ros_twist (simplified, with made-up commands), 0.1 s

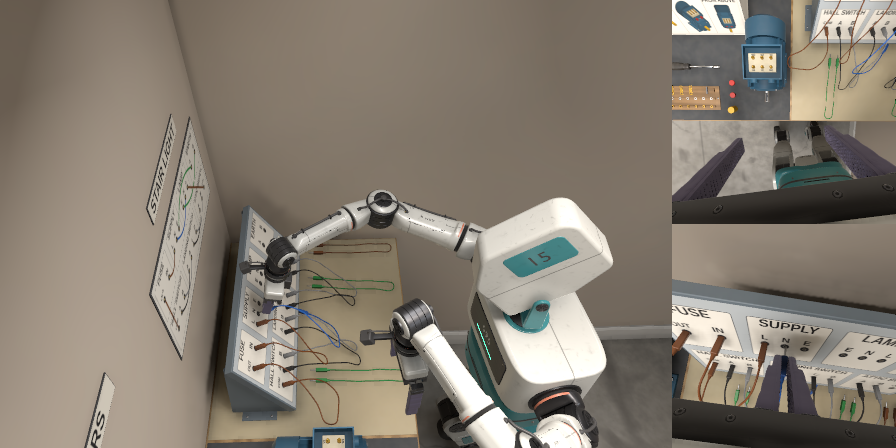R 655 -295 1034, 25 -4 -97, -14 -99 0, 10. L 365 74 1229, 0 0 -100, 0 -100 0, 128. Base. Camera 580 608 2427, -9 -64 -76, -99 17 -2

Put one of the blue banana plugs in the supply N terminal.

right_twist: {linear: {x: 0.042, y: -0.003, z: -0.018}, angular: {x: 0.00, y: 0.00, z: 0.00}}
right_gripper: {position: 0.000}
left_twist: {linear: {x: 0.000, y: 0.000, z: 0.000}, angular: {x: 0.00, y: 0.00, z: 0.00}}
left_gripper: {position: 0.128}
cmd_vel: {linear: {x: 0.000, y: 0.000}, angular: {z: 0.00}}
